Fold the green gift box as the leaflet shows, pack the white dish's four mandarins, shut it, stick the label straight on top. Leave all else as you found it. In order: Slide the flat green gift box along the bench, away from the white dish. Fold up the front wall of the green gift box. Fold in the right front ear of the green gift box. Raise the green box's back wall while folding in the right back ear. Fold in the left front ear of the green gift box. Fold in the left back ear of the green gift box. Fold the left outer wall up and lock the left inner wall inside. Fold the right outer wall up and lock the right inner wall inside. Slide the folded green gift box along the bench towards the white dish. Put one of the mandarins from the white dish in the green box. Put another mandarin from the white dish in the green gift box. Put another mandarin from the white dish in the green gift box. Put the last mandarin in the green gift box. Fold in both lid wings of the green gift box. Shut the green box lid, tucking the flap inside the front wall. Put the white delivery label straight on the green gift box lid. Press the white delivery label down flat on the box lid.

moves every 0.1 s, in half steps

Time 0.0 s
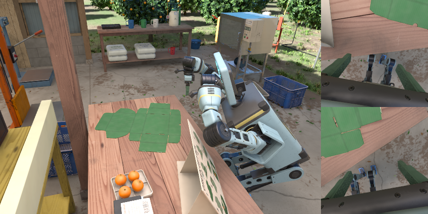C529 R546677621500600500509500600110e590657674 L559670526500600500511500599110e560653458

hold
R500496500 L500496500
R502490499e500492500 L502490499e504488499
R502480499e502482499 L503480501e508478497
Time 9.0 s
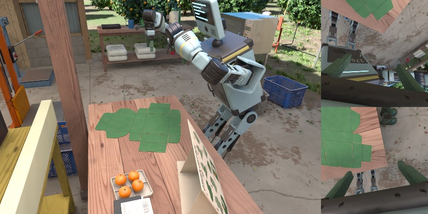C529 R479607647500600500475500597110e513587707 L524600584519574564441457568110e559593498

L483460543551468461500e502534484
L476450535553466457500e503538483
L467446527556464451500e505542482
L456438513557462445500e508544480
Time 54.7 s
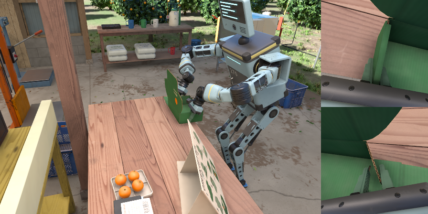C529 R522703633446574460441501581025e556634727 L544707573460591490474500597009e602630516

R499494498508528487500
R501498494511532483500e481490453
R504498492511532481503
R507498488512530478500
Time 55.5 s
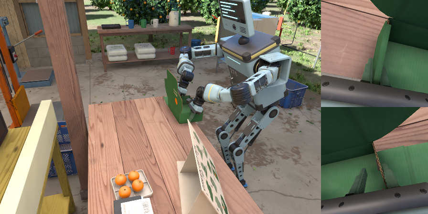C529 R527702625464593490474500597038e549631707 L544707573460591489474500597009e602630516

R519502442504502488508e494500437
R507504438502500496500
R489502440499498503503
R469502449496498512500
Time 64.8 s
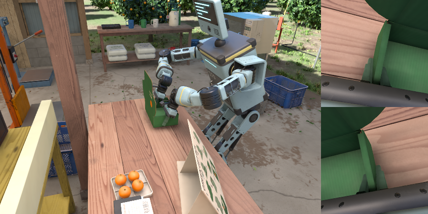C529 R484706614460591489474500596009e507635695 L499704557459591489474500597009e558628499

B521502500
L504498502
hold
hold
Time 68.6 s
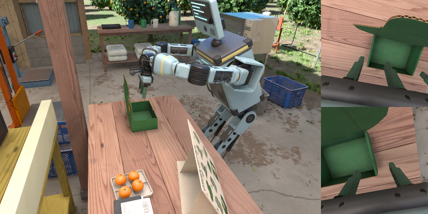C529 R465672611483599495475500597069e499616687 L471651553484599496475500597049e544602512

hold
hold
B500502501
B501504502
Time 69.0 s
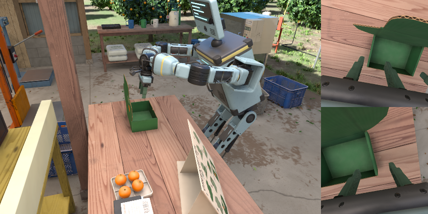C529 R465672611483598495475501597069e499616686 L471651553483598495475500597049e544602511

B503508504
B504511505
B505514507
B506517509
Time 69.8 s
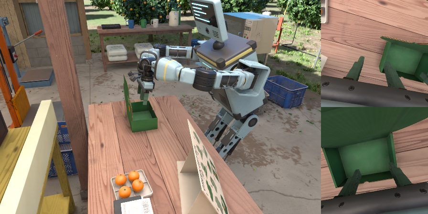C529 R464672589484598494471500596069e495616666 L473651531483598495470500595049e548602493

B511530515
B511532516
B512534517
B512536518
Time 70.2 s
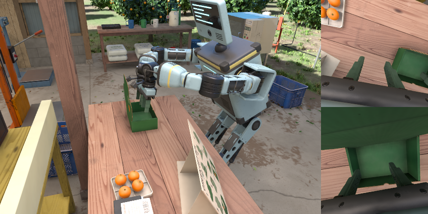C529 R465672567484598494466500594069e492616646 L476651510484598494466500594049e553602476

B512537518
B513538518
B514539519
B514540520
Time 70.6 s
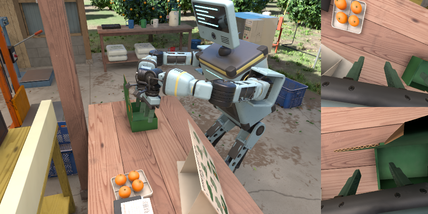C529 R467672542484598493461500592069e490616622 L482651485484598493461500592049e560602455

B513540520
B513540519
B513540519
B513539519
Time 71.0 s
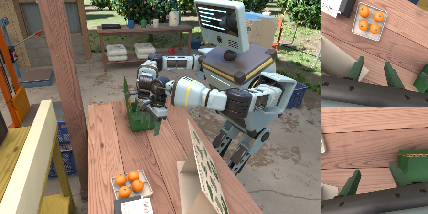C529 R471672515485598492456500590069e489616596 L489651459484598492455500589049e569602434

B513538519
B513537519
B513536518
B512534517
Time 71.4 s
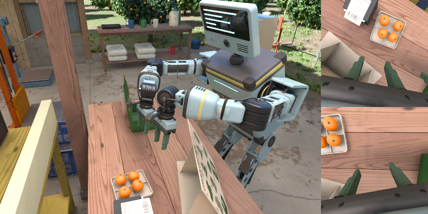C529 R476672490485598491451500587069e489616572 L497651435485598491450500587049e578602415

B511532516
B510531515
B510529513
B509526512
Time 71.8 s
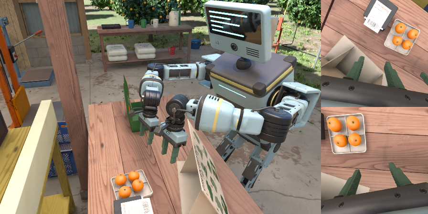C529 R481672470485598490447500585069e490616552 L504651416485598491446500584049e587602399

B508523512
B507520510
B506517509
B505514507
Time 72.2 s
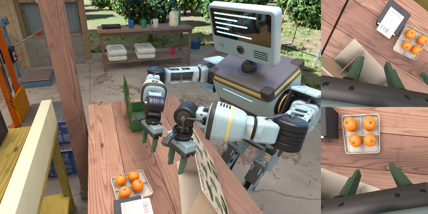C529 R485672456486598490444500583069e492616539 L510651403486598490444500583049e593602389

B504511506
B503508504
B502505502
hold
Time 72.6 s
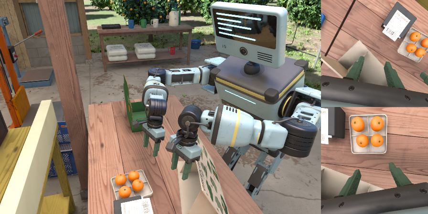C529 R486672450486598490443500582069e492616533 L512651398486598490443500582049e595602385

hold
R499502498500498500500
R491512487500484500500
R483522471500470500500
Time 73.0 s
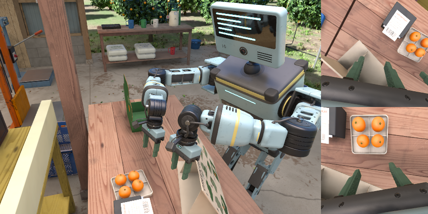C529 R486673449486598489439500579069e492617533 L512651398486598490443500582049e595602385

R480528466500464500500
R481528464500462500500
R481526464500462500500
R481526464500462500500
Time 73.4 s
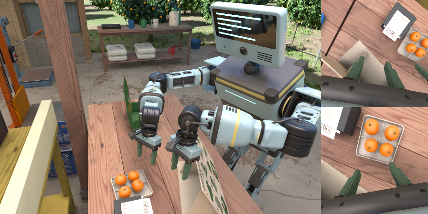C529 R481679442490599486420501560069e494621526 L512651398486598490443500582049e595602385

R480526466501464502500
R480528466501464502500
R480528466500462500500
R481526467500464500500
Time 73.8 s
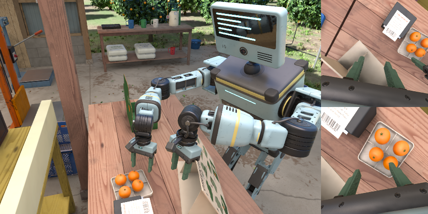C529 R477684434494599484406500535069e498625518 L512651398486598490443500582049e595602385

R488516479498478501500
hold
hold
hold
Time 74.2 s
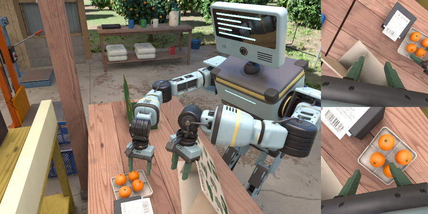C529 R475686431496598483403500526069e499626515 L512651398486598490443500582049e595602385

R488532501
R480564499e512526485
R484570498
R491554497
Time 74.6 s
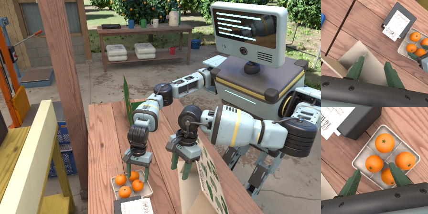C529 R473697431496598483404500526069e501631512 L512651398486598490443500582049e595602385

R497550495
R501544490500500500497
R500528493
R501512497500500500497
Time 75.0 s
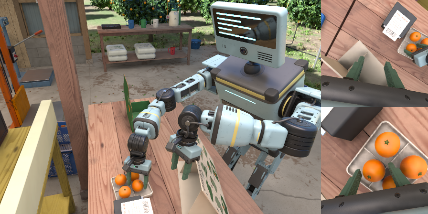C529 R472706430496598483403500526066e505636509 L512651398486598490443500582049e595602385

hold
R500502500500500500497
hold
R501502497500500500497
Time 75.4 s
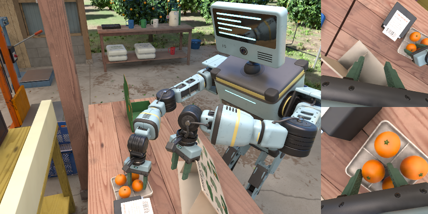C529 R472706430496598483404500526060e505636508 L512651398486598490443500582049e595602385

hold
R500500500500500500497
hold
R500500500500500500497
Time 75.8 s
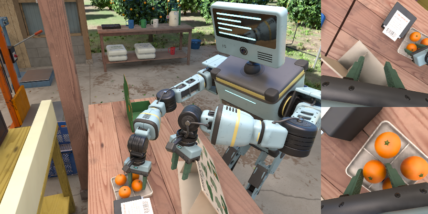C529 R472706430496598483404500526054e505636508 L512651398486598490443500582049e595602385

R500500500
R500500500500500500497
R501482502
R501448504500500500497
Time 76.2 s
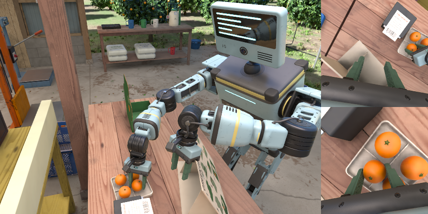C529 R472705430496598483404500526050e505636509 L512651398486598490443500582049e595602385

R502418513500502500497
R503410529500506500497e464448548
R505422552500512500500e458450571
R507444579500518500497
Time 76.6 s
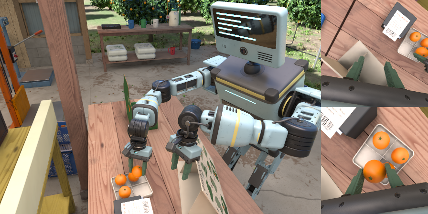C529 R473688436494598483405500531049e497626519 L512651398486598490443500582049e595602385

R510470599500522500500
R510488606500522500500
R512500609502522499500
R512502612502520499500e488492611
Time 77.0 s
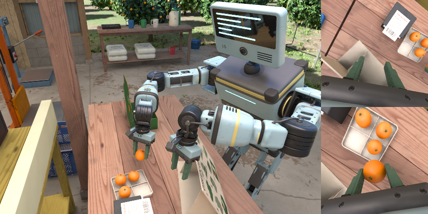C529 R475684458491598484411499545049e491623543 L512651398486598490443500582049e595602385

R512502612501520497500e495492609
R512502612499518498500e504494610
R512502612500518500500
R512502612502518499500
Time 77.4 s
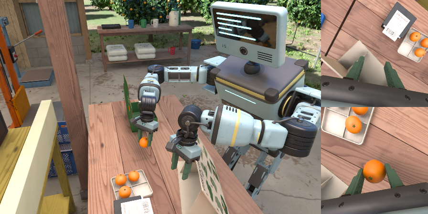C529 R478684482490598485418500557049e491622567 L512651398486598490443500582049e595602385

R509500612502518499500
R509500612502518499500
R509502612500518500500
R509502612500518500500
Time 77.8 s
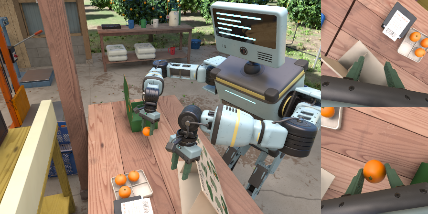C529 R481684506488598487427500568049e499622589 L512651398486598490443500582049e595602385

R508498610500518500500
R508492610502518499500
R506490611502518499500
R499488611502520499500
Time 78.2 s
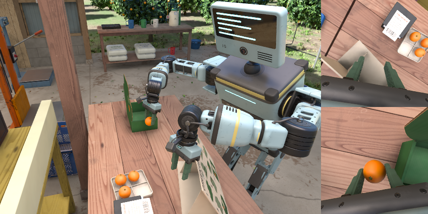C529 R482682530486598489437500577049e513620610 L512651398486598490443500582049e595602385

R488492609500520500500
R477498606500518500500
R468502608502516499500e563498547
R464502605502516499500e555504540
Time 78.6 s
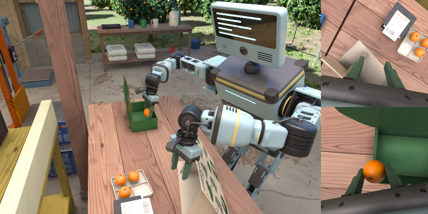C529 R478682553485598491448500585049e528619622 L512651398486598490443500582049e595602385

R463504604500518500500
R459504601500518500500
R458512603500520500500
R452512597500522500500
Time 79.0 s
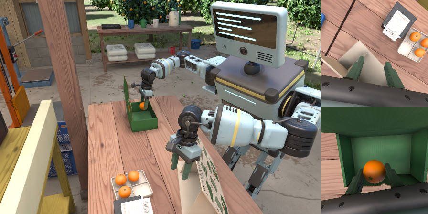C529 R469683575484598493460500592049e537618628 L512651398486598490443500582049e595602385

R448532585500522500500
R447560561500520500500
R456574534501514502500
R472570512501506502500
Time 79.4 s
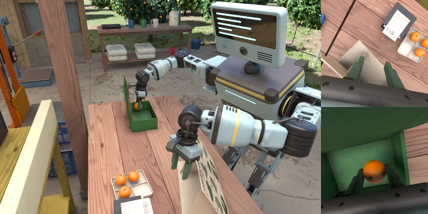C529 R459694589483598495473501596049e534618626 L512651398486598490443500582049e595602385

R484562498
R491556497
R493542497500500500520
R498520497
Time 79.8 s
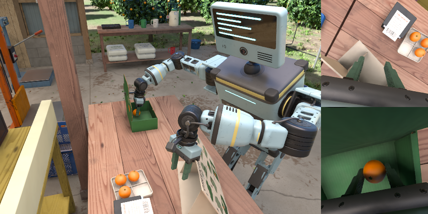C529 R456706589483598495474500597055e529620623 L512651398486598490443500582049e595602385

hold
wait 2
R500500500
hold
hold
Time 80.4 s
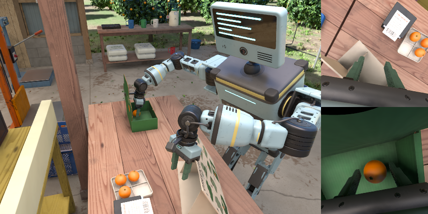C529 R456706589483598495474501597069e529620623 L512651398486598490443500582049e595602385

R511454502e523500516
R524410503e545498528
R544400495
R560416475
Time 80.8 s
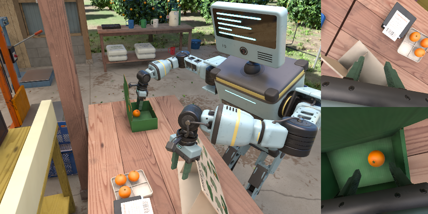C529 R463689588483598495474500597069e537619627 L512651398486598490443500582049e595602385

R559446441
R548468413
R540484397
R536488392
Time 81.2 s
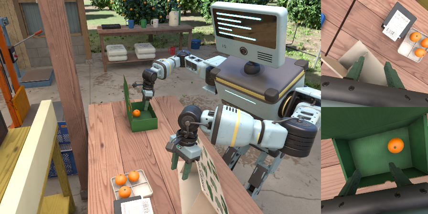C529 R473683569483598495474500597069e537618628 L512651398486598490443500582049e595602385

R534492391500502500500
R534494391
R531496391
R528498390
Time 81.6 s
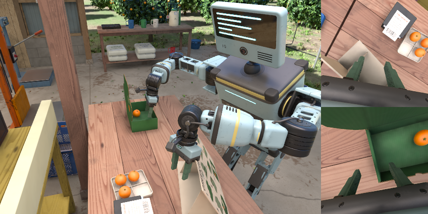C529 R480681546483598496475500597069e524619620 L512651398486598490443500582049e595602385

R521504390
R512508389e420506419
R501510389
R491510388
